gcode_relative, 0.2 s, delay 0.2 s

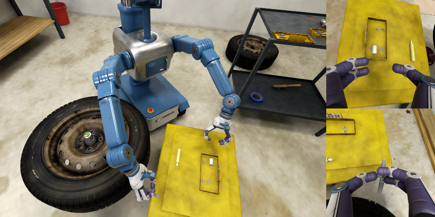R 759 -403 492, 51 23 -83, 62 -76 18, 5, tips 0 -15 130, 12 1 129, -12 13 132. L 732 1 461, 28 -46 -84, -72 -68 14, 47, tips 0 32 129, 12 -31 131, -12 -31 131. Camera 914 -479 1239, -52 38 -77, 56 83 3

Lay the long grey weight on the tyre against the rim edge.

T1 G91 G1 X-21.6 Y-35.4 Z22.1 A0.6 B-0.3 C0.1 S0.0
T1 M100 (thumb) 0.0 0.1 -1.0
T2 G91 G1 X0.0 Y0.0 Z0.0 A0.0 B0.0 C0.0 S46.3
